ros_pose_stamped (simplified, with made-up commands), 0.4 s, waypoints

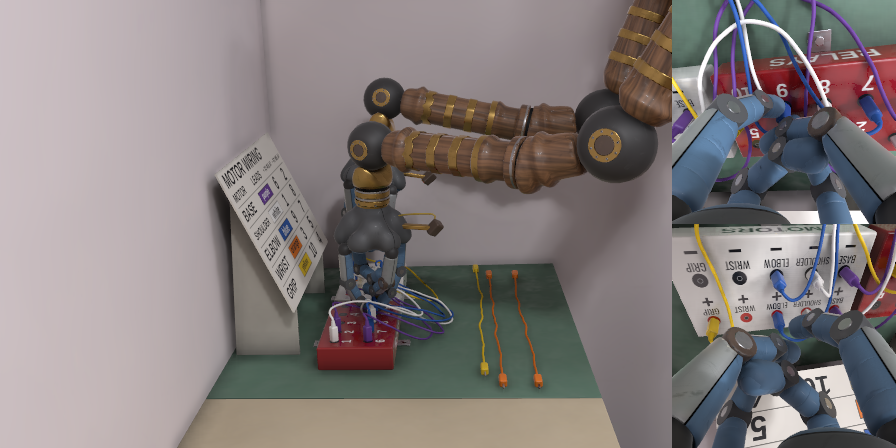R 708 -225 119, 18 18 -97, 68 69 26, 0, tips 0 8 165, 20 0 179, 0 -25 113, -20 0 178. L 675 -25 65, 4 -5 -100, -61 79 -7, 0, tips 0 -18 152, 14 1 179, 0 24 112, -13 0 179. Base. Camera 522 1474 600, 14 -96 -25, -99 -12 -6
right_pose: {position: {x: 0.7083, y: -0.2249, z: 0.1188}, orientation: {x: 0.378, y: 0.917, z: 0.120, w: 0.049}}
right_gripper: {position: 0.0000}
right_thumb: {thumb_x: 0.0000, thumb_y: 0.0082, thumb_z: 0.1654}
right_index: {index_x: 0.0201, index_y: -0.0002, index_z: 0.1787}
right_middle: {middle_x: 0.0000, middle_y: -0.0253, middle_z: 0.1126}
right_ring: {ring_x: -0.0200, ring_y: -0.0004, ring_z: 0.1785}
left_pose: {position: {x: 0.6746, y: -0.0249, z: 0.0646}, orientation: {x: -0.325, y: 0.945, z: -0.033, w: 0.011}}
left_gripper: {position: 0.0000}
left_thumb: {thumb_x: 0.0000, thumb_y: -0.0176, thumb_z: 0.1518}
left_index: {index_x: 0.0136, index_y: 0.0011, index_z: 0.1793}
left_middle: {middle_x: 0.0000, middle_y: 0.0237, middle_z: 0.1119}
left_ring: {ring_x: -0.0129, ring_y: -0.0004, ring_z: 0.1786}
base: {forward: 0.0000, left: 0.0000, turn_left: 0.000}

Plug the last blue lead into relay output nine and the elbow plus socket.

right_pose: {position: {x: 0.7082, y: -0.2248, z: 0.1187}, orientation: {x: 0.378, y: 0.917, z: 0.119, w: 0.049}}
right_thumb: {thumb_x: 0.0000, thumb_y: 0.0093, thumb_z: 0.1646}
right_index: {index_x: 0.0197, index_y: 0.0006, index_z: 0.1789}
right_middle: {middle_x: 0.0000, middle_y: -0.0256, middle_z: 0.1135}
right_ring: {ring_x: -0.0202, ring_y: -0.0003, ring_z: 0.1785}
left_gripper: {position: 0.0005}
left_thumb: {thumb_x: 0.0000, thumb_y: -0.0125, thumb_z: 0.1576}
left_index: {index_x: 0.0225, index_y: 0.0011, index_z: 0.1793}
left_middle: {middle_x: 0.0000, middle_y: 0.0257, middle_z: 0.1129}
left_ring: {ring_x: -0.0219, ring_y: -0.0003, ring_z: 0.1786}
